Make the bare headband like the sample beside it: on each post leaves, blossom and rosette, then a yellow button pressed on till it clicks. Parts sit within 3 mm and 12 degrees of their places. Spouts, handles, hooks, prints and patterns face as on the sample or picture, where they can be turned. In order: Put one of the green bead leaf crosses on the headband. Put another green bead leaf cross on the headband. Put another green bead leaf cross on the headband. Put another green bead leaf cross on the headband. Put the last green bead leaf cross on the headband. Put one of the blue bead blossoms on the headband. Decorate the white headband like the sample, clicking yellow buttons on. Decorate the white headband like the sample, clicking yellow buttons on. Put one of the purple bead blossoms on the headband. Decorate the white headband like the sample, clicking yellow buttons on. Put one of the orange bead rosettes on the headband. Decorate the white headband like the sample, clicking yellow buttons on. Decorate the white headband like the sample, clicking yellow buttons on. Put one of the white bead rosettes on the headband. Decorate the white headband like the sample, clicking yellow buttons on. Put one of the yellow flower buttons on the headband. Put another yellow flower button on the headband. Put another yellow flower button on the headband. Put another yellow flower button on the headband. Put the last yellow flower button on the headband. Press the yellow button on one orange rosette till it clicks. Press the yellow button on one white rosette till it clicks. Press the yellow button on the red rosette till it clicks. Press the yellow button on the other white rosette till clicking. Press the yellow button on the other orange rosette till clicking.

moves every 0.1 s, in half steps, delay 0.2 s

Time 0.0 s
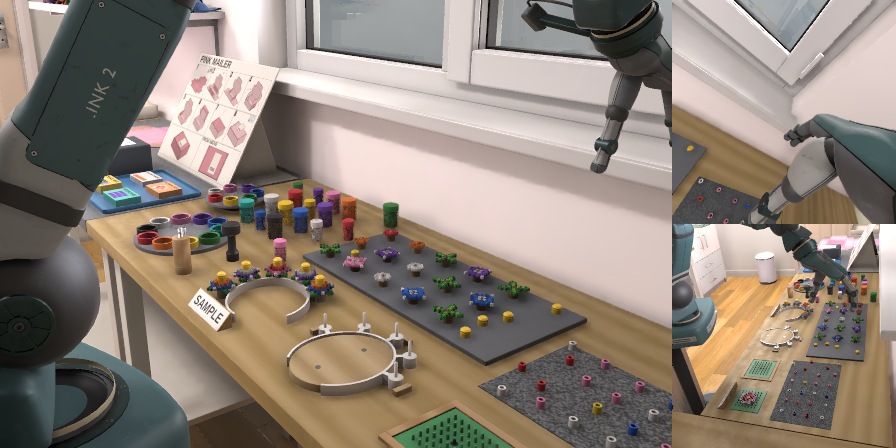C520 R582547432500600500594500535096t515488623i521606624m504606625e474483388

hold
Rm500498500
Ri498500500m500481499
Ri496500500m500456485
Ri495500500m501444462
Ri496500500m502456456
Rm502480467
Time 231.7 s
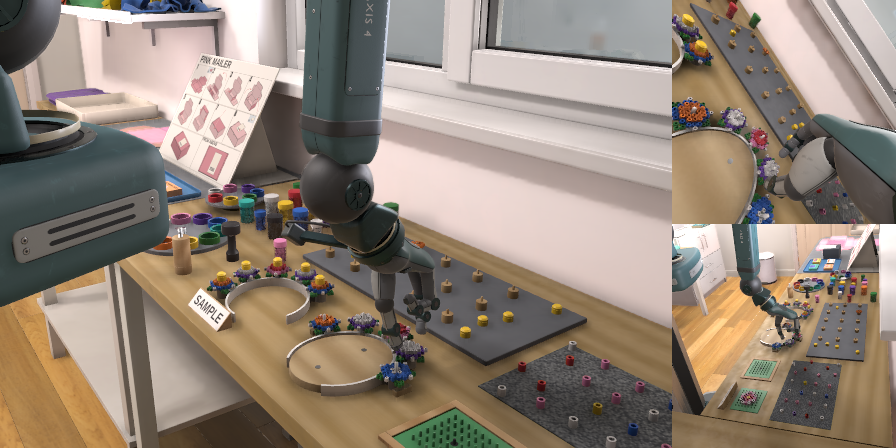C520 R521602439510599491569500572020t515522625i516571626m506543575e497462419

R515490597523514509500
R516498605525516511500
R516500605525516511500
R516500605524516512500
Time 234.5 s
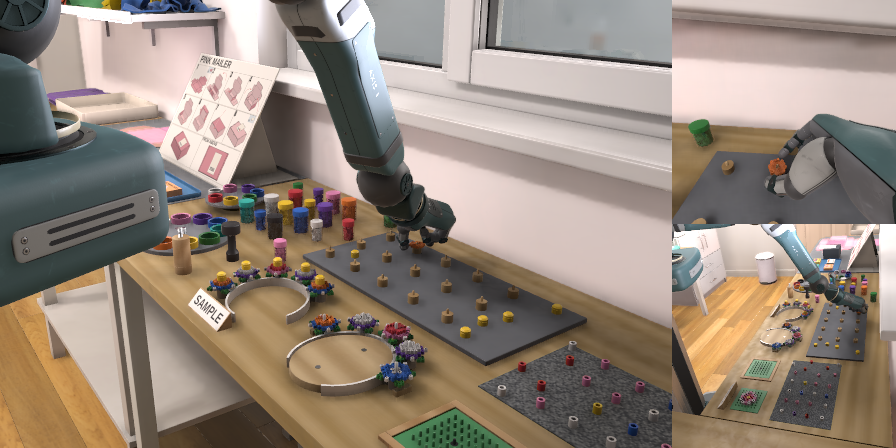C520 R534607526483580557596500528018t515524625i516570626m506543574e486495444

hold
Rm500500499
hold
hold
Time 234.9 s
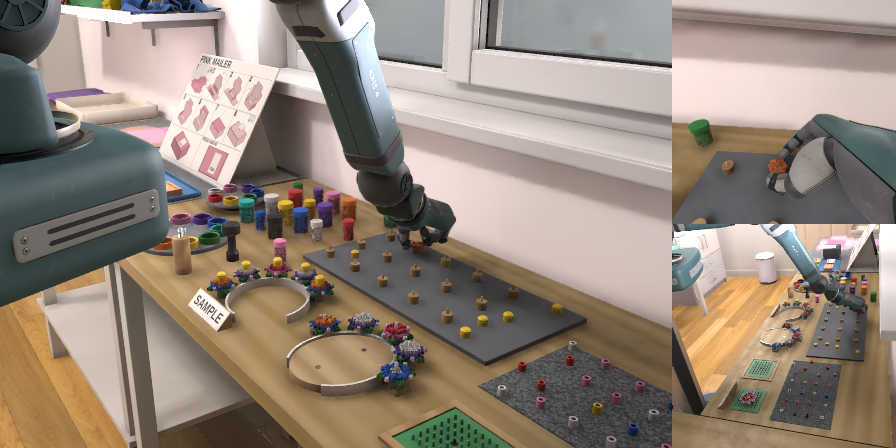C520 R534607526483580557596500528014t515527624i516568625m506543573e486495444

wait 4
Rt500498501i500501501
Rt500496501i500503501m500500501
Rt500496501
Rt500497500i499502500
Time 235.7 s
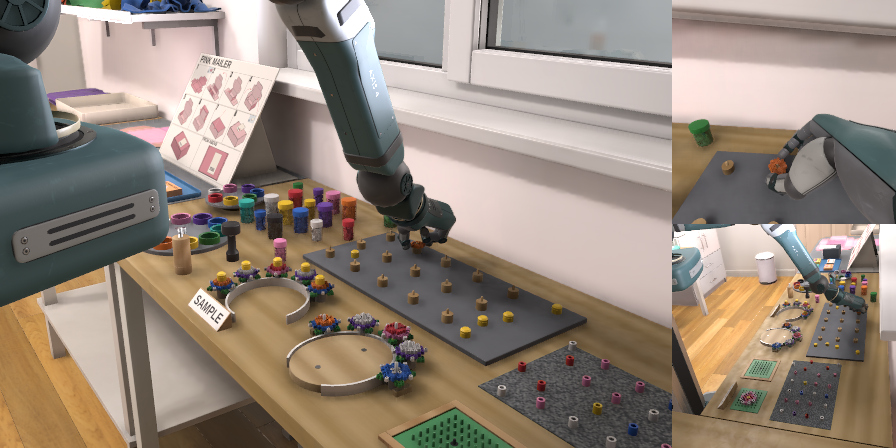C520 R534607526483580557596500528015t515526624i516569625m506543573e486495444

Rm500500501
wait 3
Rt500502500i500498500
Rm500500499
Rm500501500
Rt500502500i500498500m500500499
Rm499500500
Ri500498500
Rt500501500i500498500
Rt500501500
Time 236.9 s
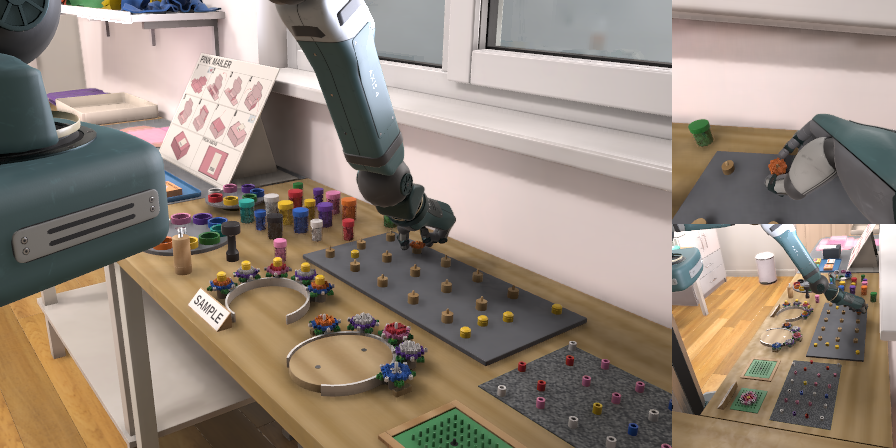C520 R534607526483580557596500528016t515525624i515568626m506543573e486495444

Rm500500501
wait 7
Rt500501500
hold
hold
hold
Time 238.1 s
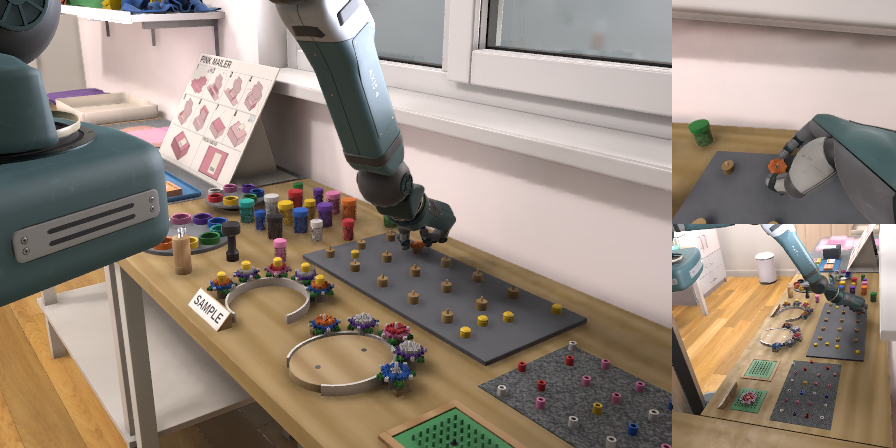C520 R534607526483580557596500528014t516526624i515567626m506543574e486495444

hold
hold
Ri500499500
hold
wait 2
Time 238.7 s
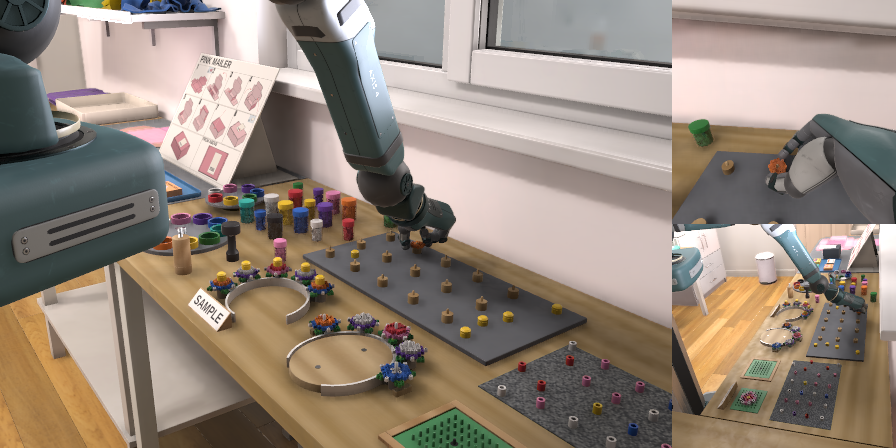C520 R534607526483580557596500528013t516527624i515567626m506543574e486495444

hold
hold
R500496500
R500492500
R500490500
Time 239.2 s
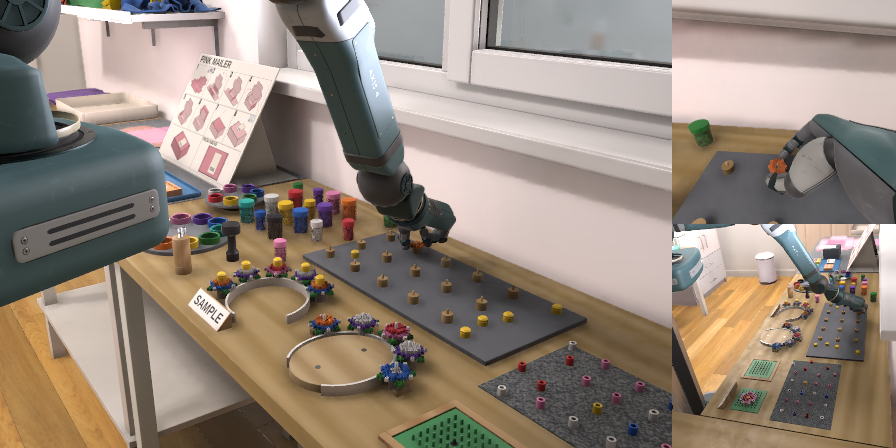C520 R534607526483580557596500528013t516527625i515567626m506543574e486495444

R500490500
hold
R500496500
hold
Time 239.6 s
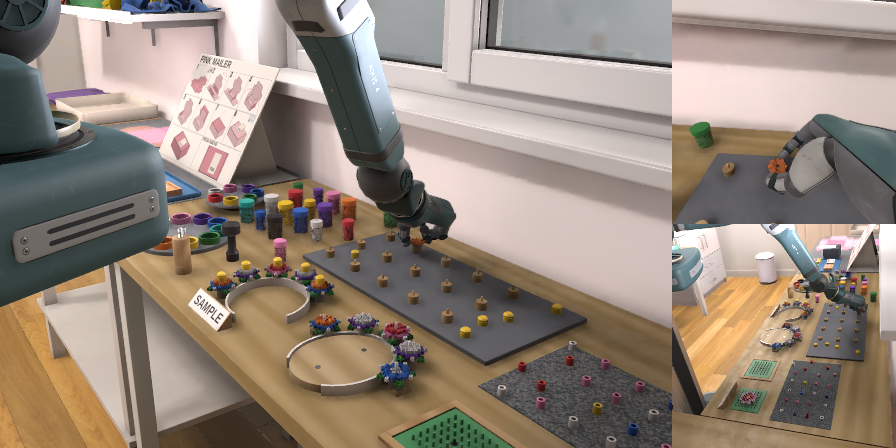C520 R534606526483580557596500528013t516527625i515567626m506543574e486493444

hold
hold
R498488496
R498474487
R494466461500502500500
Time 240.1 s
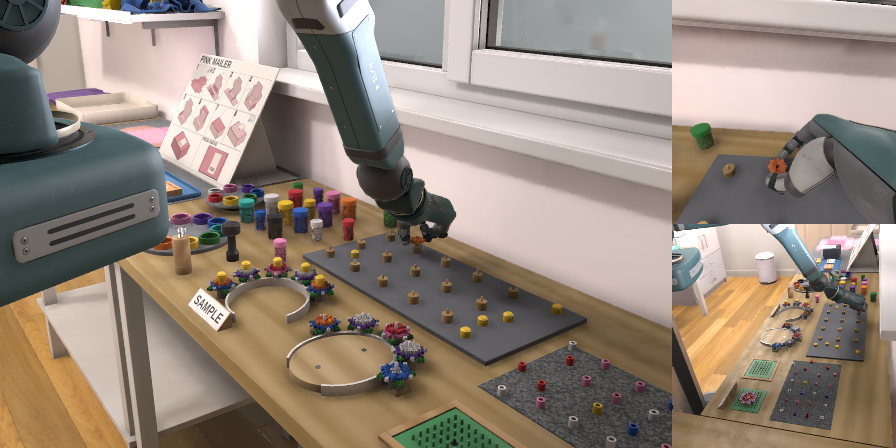C520 R533605526483580557596500528013t516527625i515567626m506543574e486493444

R487470432499504502500
R482480409499506502500
R482490398500508500500
R480498391500510500500
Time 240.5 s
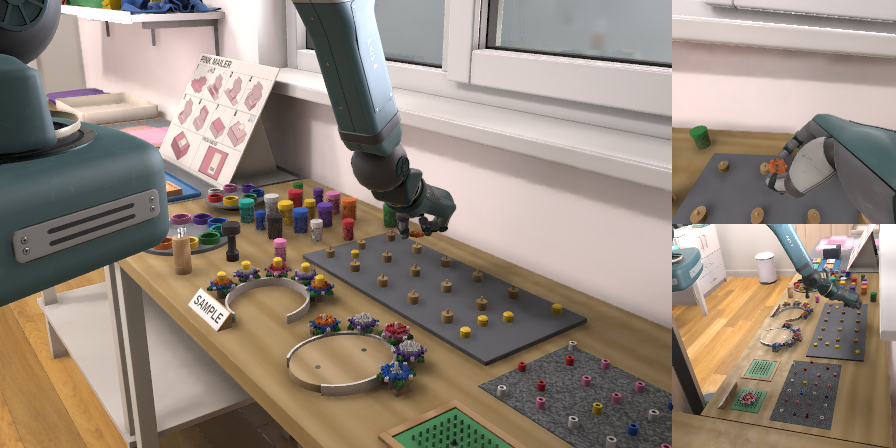C520 R532599516485581557597500526013t516527625i515567626m506543574e487483442

R481502389500510500500
R478502390499510502500
R480502391499512502500
R480502391500512500500
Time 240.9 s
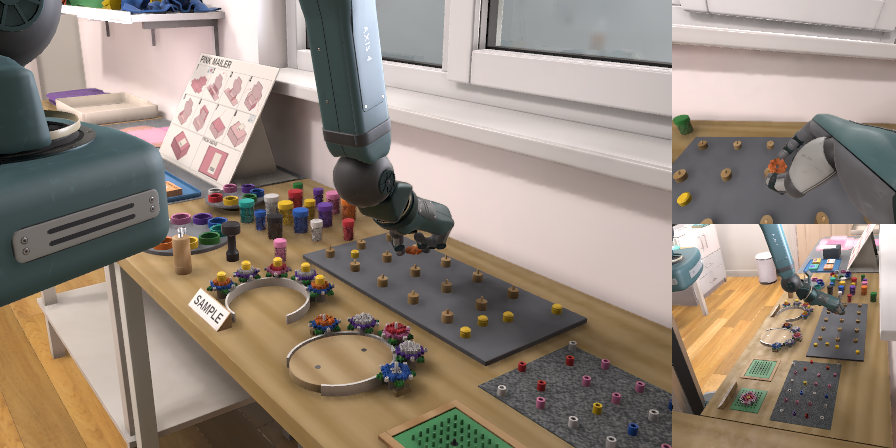C520 R528598494489581558598499519013t516527625i515567626m506543574e489474436

R480500391500512500500
R480500391500514500500
R480502391499516502500
R481502389499516502500
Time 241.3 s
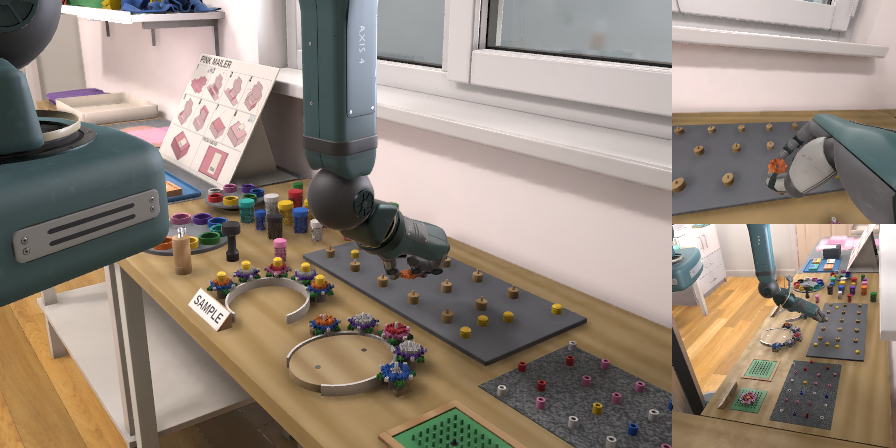C520 R524598471494581559599500511013t516527625i515567626m506543574e493470431

R480500391500518500500
R480502391500518500500
R480504391500520500500
R481508395500520500500
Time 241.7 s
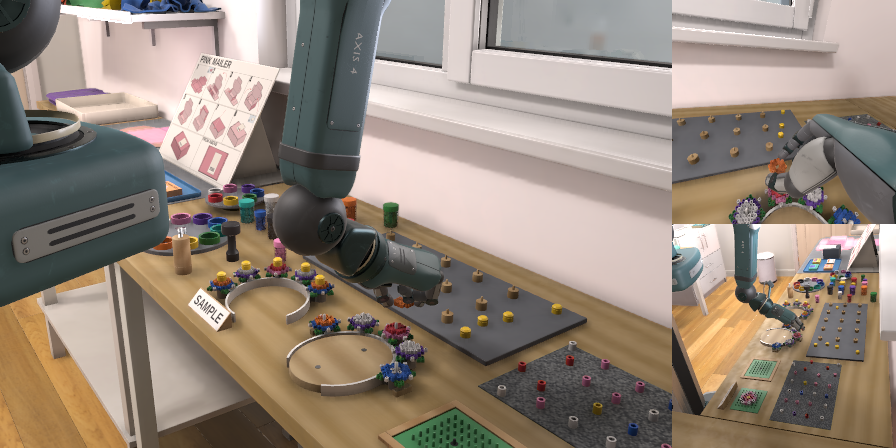C520 R520598449501581559600500498013t516527625i515567626m506543574e499470424

R482512406500520500500
R489520433500516500500
R495522459500510500500
R497516482
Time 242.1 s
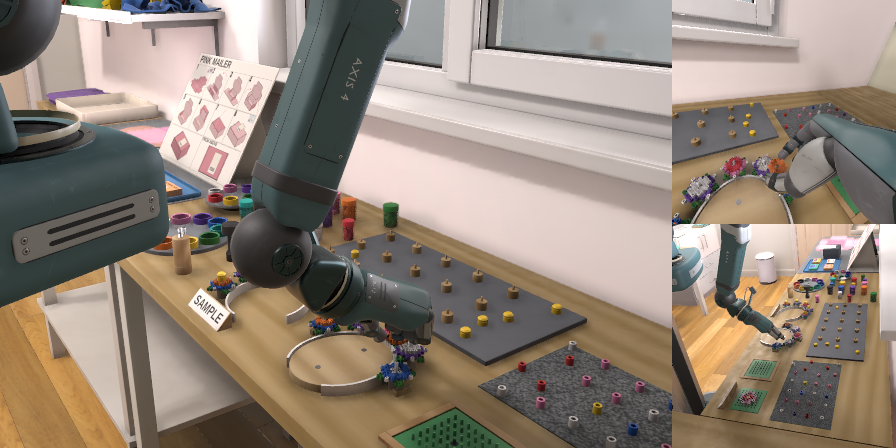C520 R516600429509581558599500484013t516527625i515567626m506543574e507475415

hold
hold
hold
hold
hold
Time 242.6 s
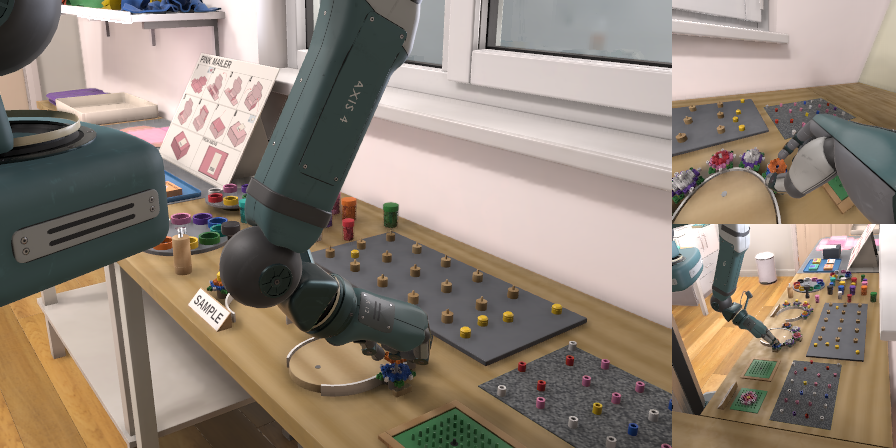C520 R516603425511581558598500481013t516527625i515567626m506543574e510480413

hold
hold
hold
R502504501
R503506500
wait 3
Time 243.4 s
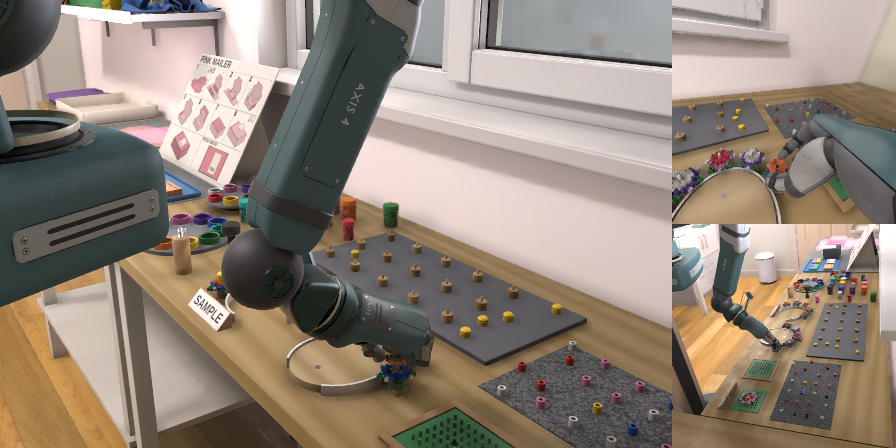C520 R516603425511581558598500481013t516527625i515567626m506543574e510481412

hold
hold
hold
hold
R499500502
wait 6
R500502500
R500504500
R500504500
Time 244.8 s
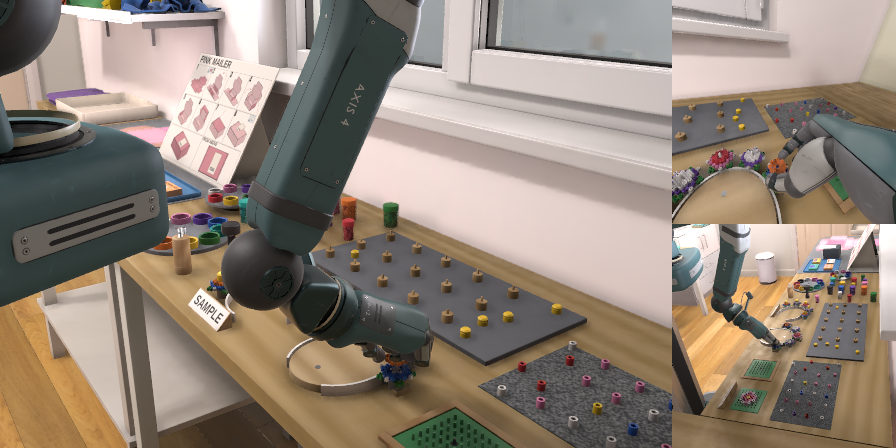C520 R516603426511581558598500481013t516527625i515567626m506543574e510481413

R500504500
hold
hold
hold
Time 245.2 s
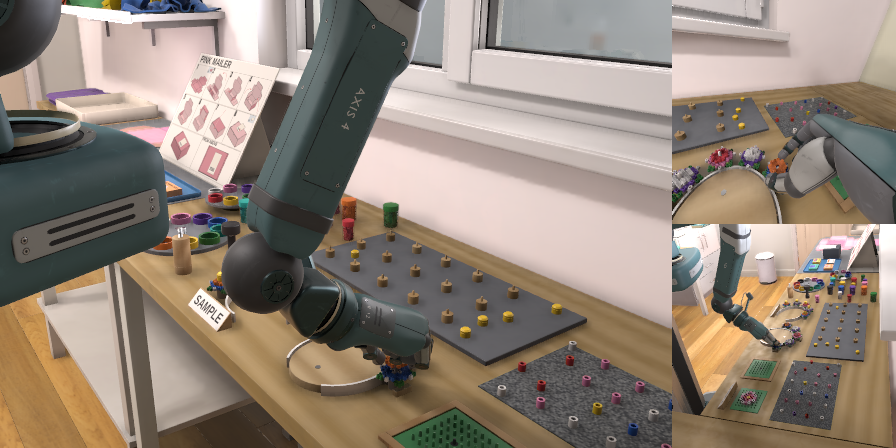C520 R516604426511581558598500481013t516527625i515567626m506543574e511482413

R500504500
R500506500497498500500
R500504500490494502500
R502500501485488503500
R503498503479482503500
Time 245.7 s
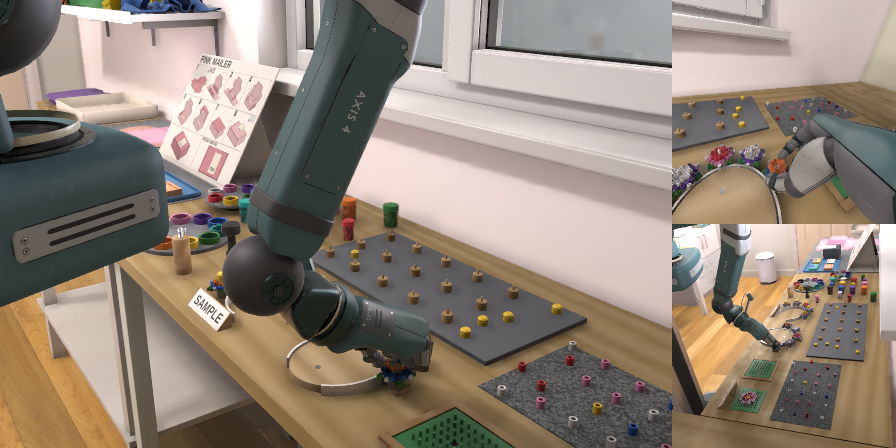C520 R516605426510582557598500482013t516527625i515567626m506543574e511482413

R502498504476480503500
R502498504475478502500
R502498504476476501500
R503498505477476499500
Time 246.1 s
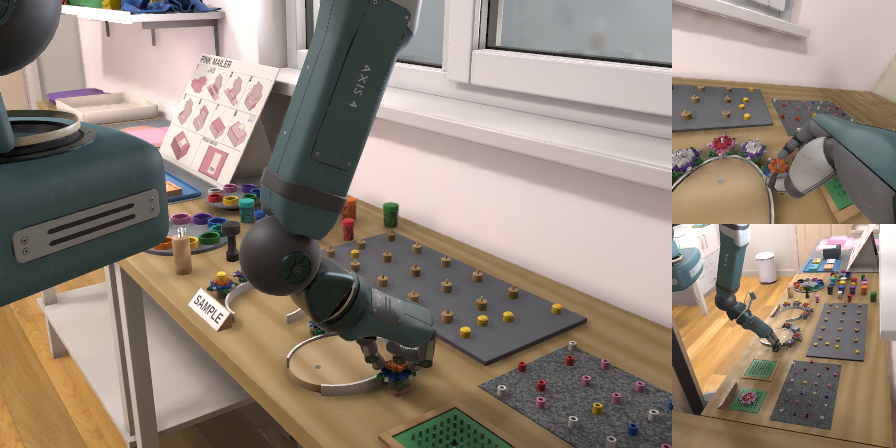C520 R516605426502589545600500495013t516527625i515567626m506543574e509476412

R502498504480476499500
R500498503483482499500
R500498503490488499500
R502498501494494500500
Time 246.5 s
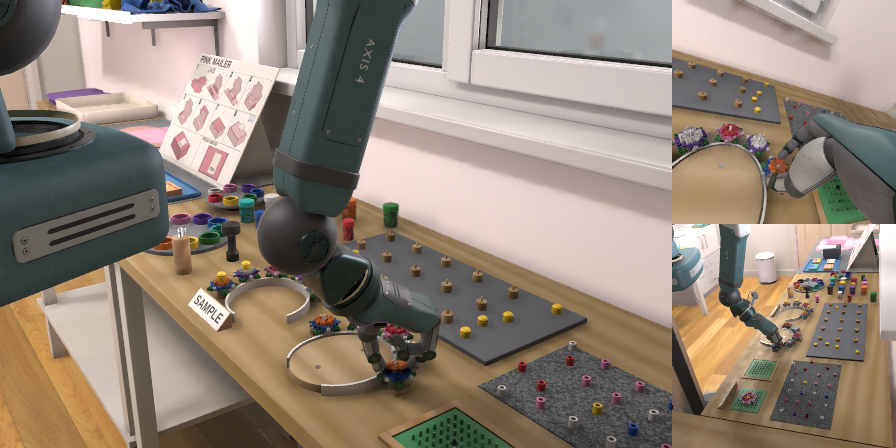C520 R516605426497595530599500511013t516527625i515567626m506543574e507470412

hold
R500500500
hold
Rt500497500i500503500
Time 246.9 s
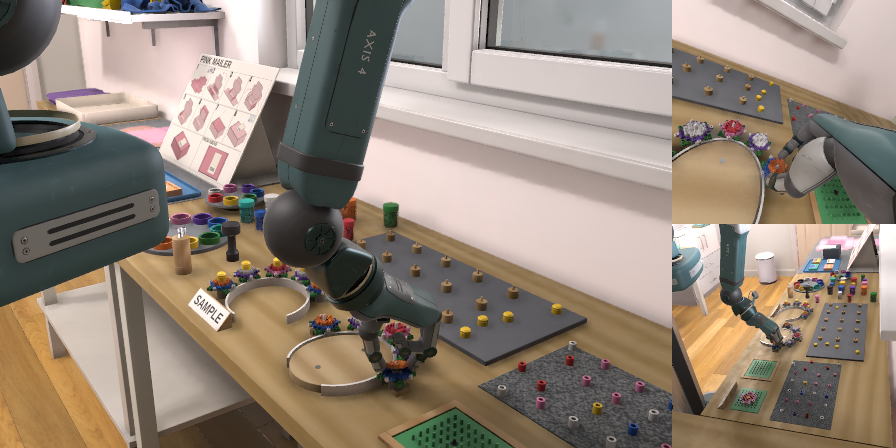C520 R516605426495596527599500515013t516527625i515567626m506543574e506469412

hold
hold
hold
R500498500
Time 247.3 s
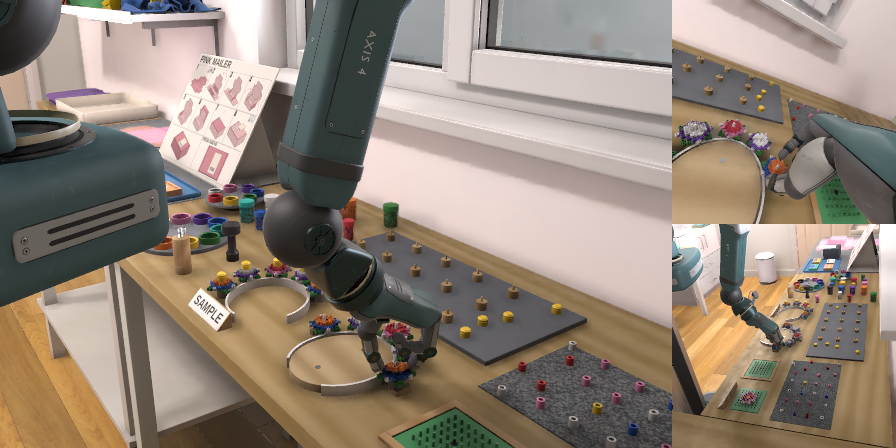C520 R516605426495596527599500515017t515524625i516569626m506543574e506469412

R500486500
R503474503498498499500
R516466516497494497500
R531466534494488498500
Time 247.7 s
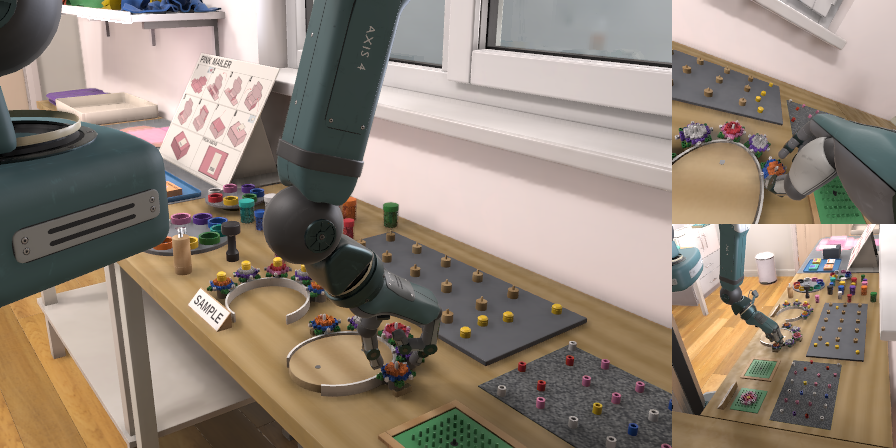C520 R516603426496596527599500515018t515524625i516570626m506543574e505468412

R552476557491482498500
R564486573487476497500
R572494579487474497500
R570500578488476495500
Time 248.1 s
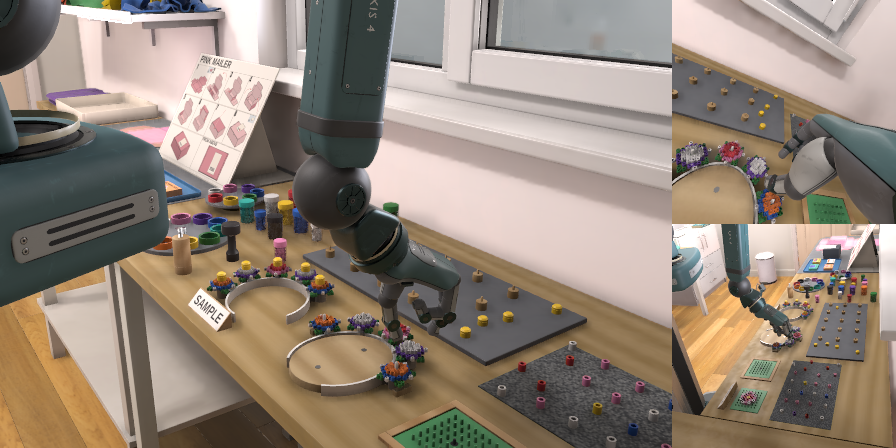C520 R526598436495598520596500527018t515524625i516570626m506543574e500459413

R564514570488478495500
R555526562490480497500
R536534541494488498500
R517532520
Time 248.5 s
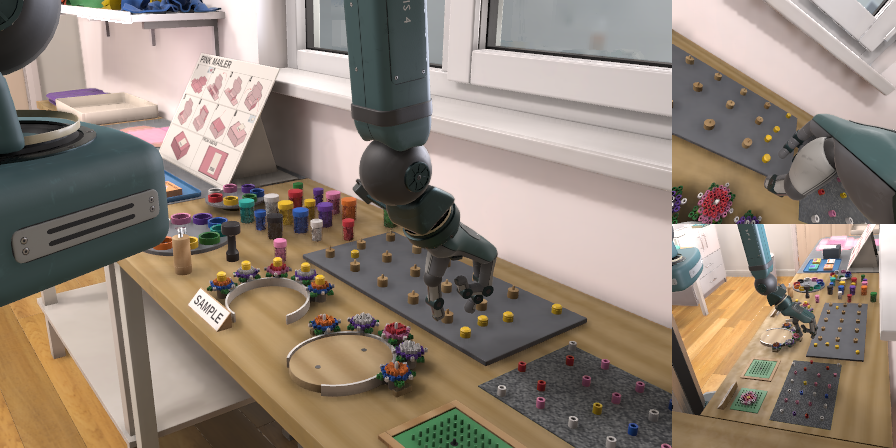C520 R538599449495599511591500541018t515524625i516570626m506543574e499461416

R503520505501498498500
hold
R500500500
R500500500500500500500
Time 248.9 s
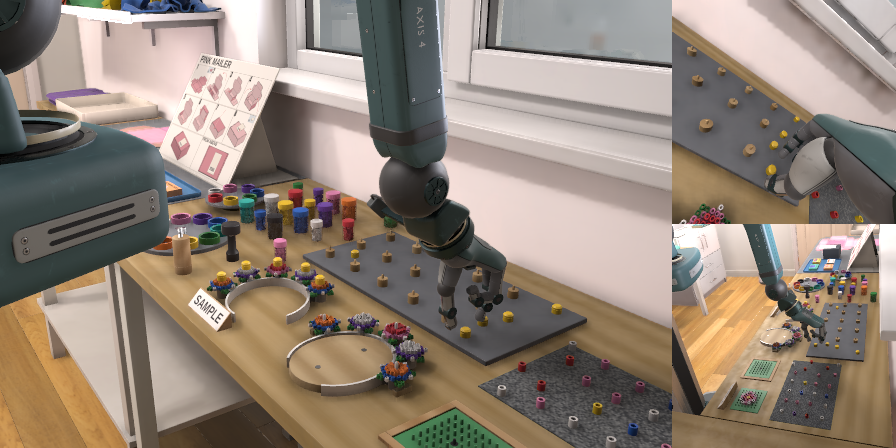C520 R541605453495599509589500545018t515524625i516570626m506543574e501467419

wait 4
R500508500t500503499i500497499
R500516500t500505499i500495499m500500498
R500520500t500502500i500498500m501500500
R500518500t500503500i500497500m500500498
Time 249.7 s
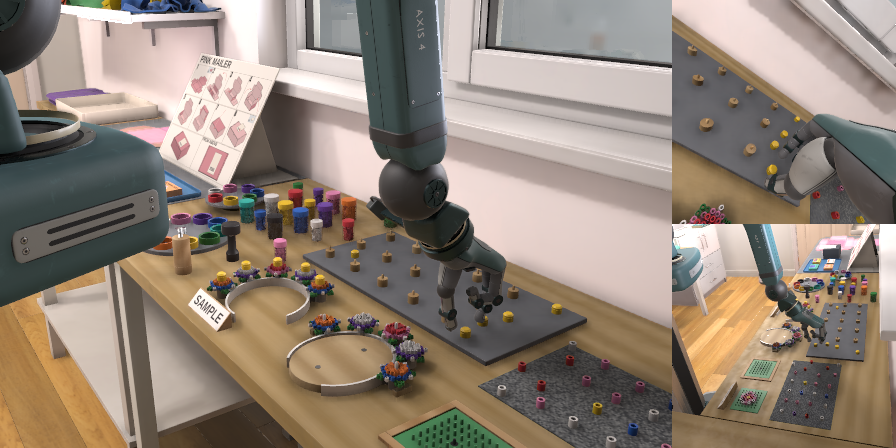C520 R541606453495599509589500545016t516525624i516568625m506543574e501468419

R500512500t500502500m500500497
Rt500503500m500500501
Ri500497500m500500501
Rt500502499i500497499m500501500
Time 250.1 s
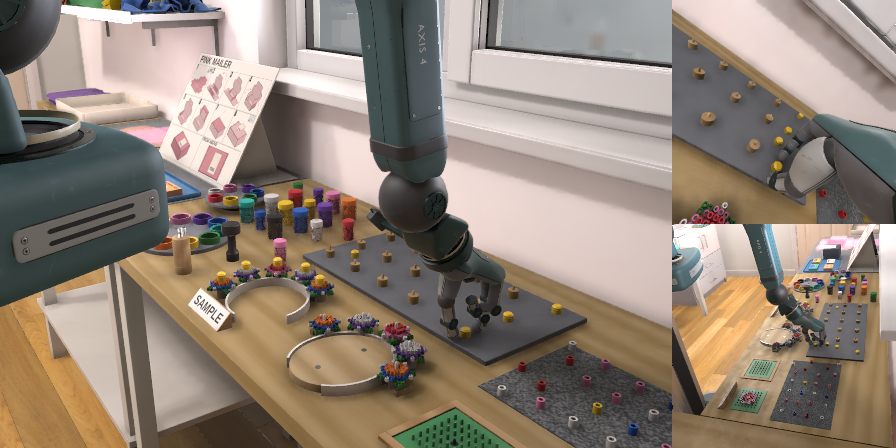C520 R541609453495599509589500545011t516528624i516565625m506543572e502471420

Rt500502499i500497499m500500497
Ri500497499
Rt500501500m500500497
Rt499501501i499499501m500500504
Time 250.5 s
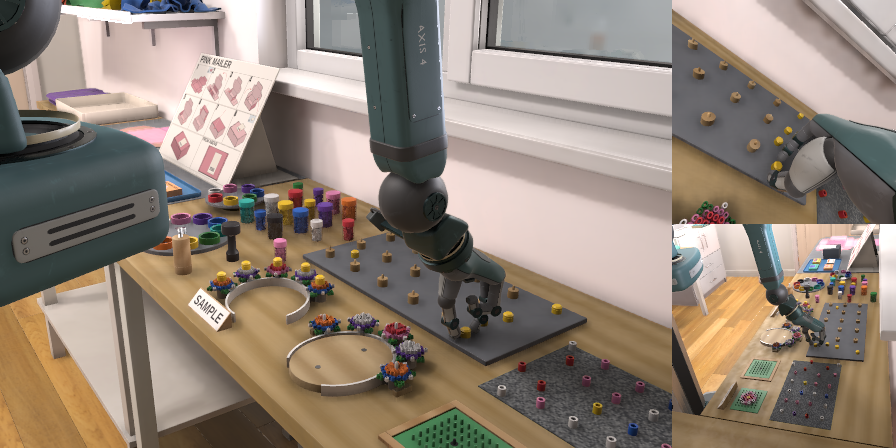C520 R541609453495599509589500545007t516531623i516562624m506544571e502471420

hold
Rt499502501i500499501m500500504
Rt500499500i500499500
Rt500503499i500496499m500500498
Rt501504499i501496499m500500497
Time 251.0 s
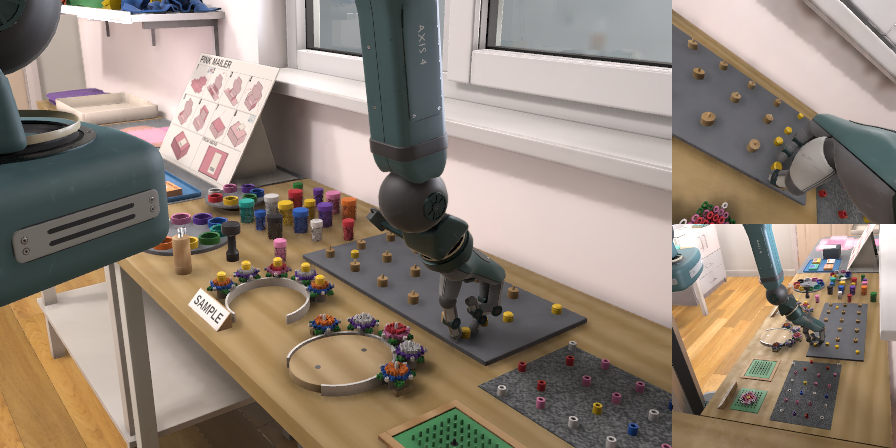C520 R541609453495599509589500545005t515532624i515561625m506543574e502471420

Rm500500497
Rm500500497
Rm500500497
Ri500497499
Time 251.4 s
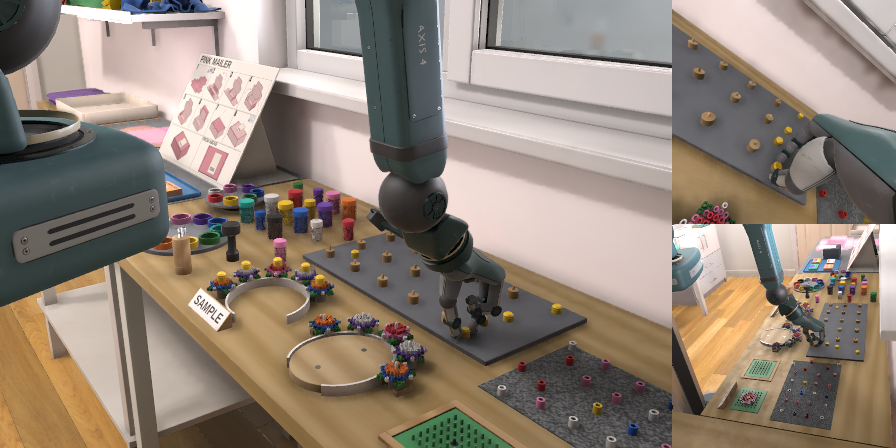C520 R541609453495599509589500545003t515533624i516559625m506543572e502471420

R500498500
R500486500
R498472499
R490458499500498500500
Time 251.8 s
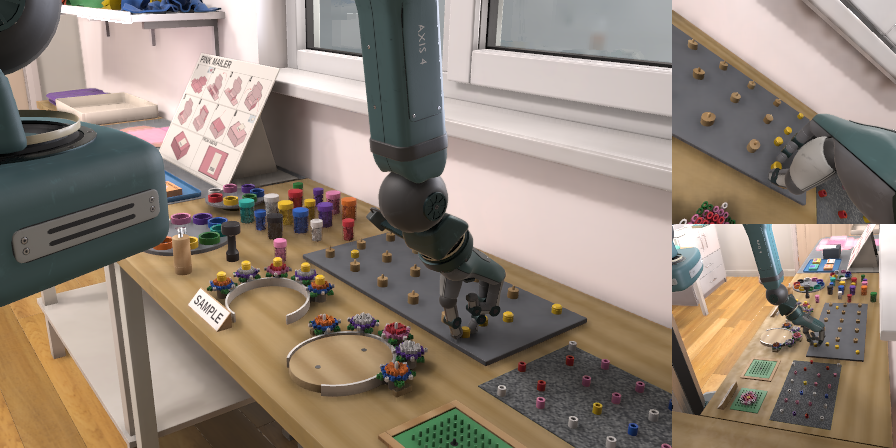C520 R541609453495599509589500545003t515533624i516559625m507543569e502471420

R477452502500496500500
R446458504500492500500
R417468508500488500500
R400482510500484500500
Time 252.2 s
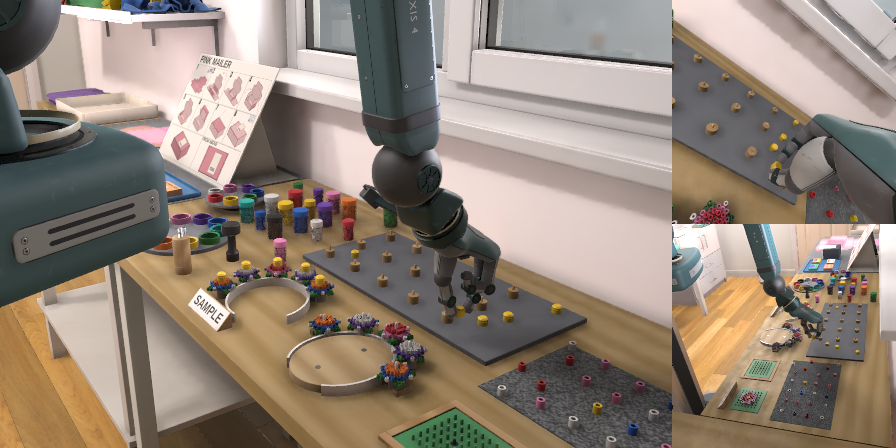C520 R538600453495599509589500546003t516533624i516559625m507543569e499464419

R394494510499482502500
R392502510499480502500
R392502510500480500500
R396506512500480500500
